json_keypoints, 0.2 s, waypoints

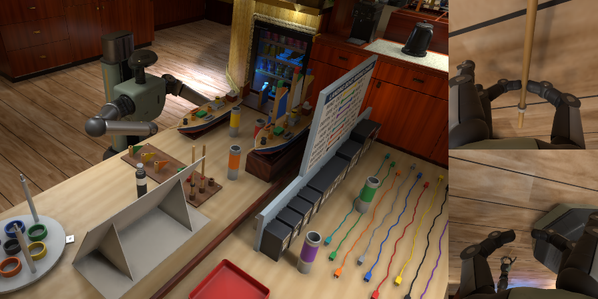R 386 -302 432, -6 1 -100, -99 -14 6, 24, tips 0 -22 129, 23 102 129, 0 20 131, -23 102 129. L 485 293 40, -4 0 -100, 91 -42 -3, 5, tips 0 13 129, 23 -85 142, 0 -9 130, -23 -82 144. Base. Camera 1466 -1468 1726, -39 72 -57, 85 51 7
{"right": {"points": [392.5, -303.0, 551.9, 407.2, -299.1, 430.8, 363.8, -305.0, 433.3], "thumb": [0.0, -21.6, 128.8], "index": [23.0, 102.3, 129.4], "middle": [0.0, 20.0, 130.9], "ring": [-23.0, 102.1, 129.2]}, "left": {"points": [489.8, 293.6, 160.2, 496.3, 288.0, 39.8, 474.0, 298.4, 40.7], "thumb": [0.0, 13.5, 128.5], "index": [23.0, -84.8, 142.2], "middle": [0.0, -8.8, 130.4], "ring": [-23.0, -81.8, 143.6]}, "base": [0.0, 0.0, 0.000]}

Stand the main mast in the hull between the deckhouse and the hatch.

{"right": {"points": [392.4, -302.9, 551.9, 407.4, -299.0, 430.9, 363.7, -304.9, 433.3], "thumb": [0.0, -21.6, 128.4], "index": [23.0, 102.9, 129.5], "middle": [0.0, 19.6, 130.6], "ring": [-23.0, 102.4, 129.0]}, "left": {"points": [490.2, 293.3, 160.7, 494.3, 288.5, 40.5, 476.2, 297.0, 41.2], "thumb": [0.0, 7.7, 125.5], "index": [23.0, -81.6, 144.1], "middle": [0.0, 1.0, 124.9], "ring": [-23.0, -79.5, 144.3]}}
